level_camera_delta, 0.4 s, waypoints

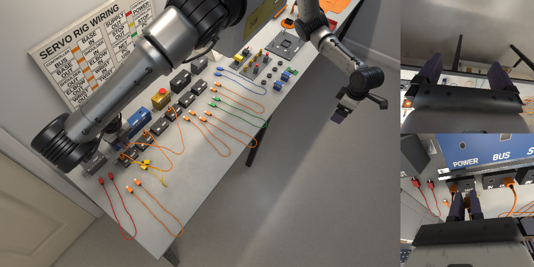R -299 881 487, 13 99 -11, 60 1 80, 15. L 541 816 591, 0 100 0, -61 0 -79, 94. Base. Camera 1760, 0 86 51, 100 0 0

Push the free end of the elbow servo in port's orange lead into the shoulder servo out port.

R500512501496502491485 L500500500 B500500500
